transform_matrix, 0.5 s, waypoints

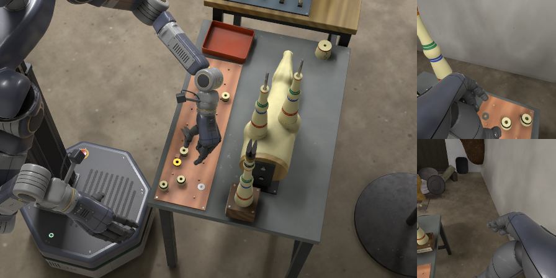R 351 -337 442, 25 43 -87, 87 -50 0, 96, tips 15 -12 123, 21 106 124, 4 106 125, -13 107 122, -28 104 102. L 445 2 151, -37 -34 -86, -67 74 0, 32, tips 15 -14 124, 15 -79 126, 6 -43 74, -10 -40 66, -22 -39 59. Base. Camera 685 -826 1847, -11 46 -88, 97 25 1
right matrix: 0.432 0.867 0.246 0.351 0.753 -0.498 0.431 -0.337 0.497 -0.001 -0.868 0.442; gripper: 0.096; thumb: 0.015 -0.012 0.123; index: 0.021 0.106 0.124; middle: 0.004 0.106 0.125; ring: -0.013 0.107 0.122; little: -0.028 0.104 0.102
left matrix: -0.638 -0.674 -0.372 0.445 -0.583 0.739 -0.338 0.002 0.503 0.001 -0.864 0.151; gripper: 0.032; thumb: 0.015 -0.014 0.124; index: 0.015 -0.079 0.126; middle: 0.006 -0.043 0.074; ring: -0.010 -0.040 0.066; little: -0.022 -0.039 0.059
base: 0.000 0.000 0.000

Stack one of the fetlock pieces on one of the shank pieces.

right matrix: 0.432 0.867 0.246 0.351 0.753 -0.497 0.432 -0.337 0.497 -0.001 -0.868 0.442
left matrix: -0.702 -0.586 -0.404 0.434 -0.506 0.810 -0.296 -0.027 0.501 -0.003 -0.866 0.055; index: 0.015 -0.080 0.125; middle: 0.007 -0.043 0.074; little: -0.021 -0.039 0.059
